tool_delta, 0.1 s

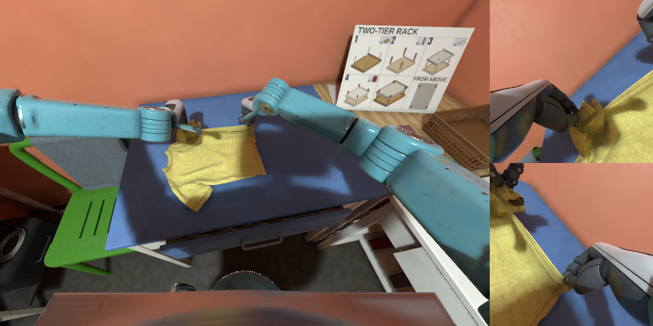R 14 452 496, -3 100 9, -36 -9 93, 0, tips 16 46 122, 22 54 125, 4 52 123. L -209 421 458, -5 95 32, 15 33 -93, 0, tips 14 -43 122, 21 -55 126, 5 -52 124. Base. Head 0 55. Camera 1288, 0 82 57, 100 0 0

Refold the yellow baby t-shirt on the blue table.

R502487498499501500500t503525486i497479489m501494497 L500522493508501504500t505472485i499524488m500508496 B500500500
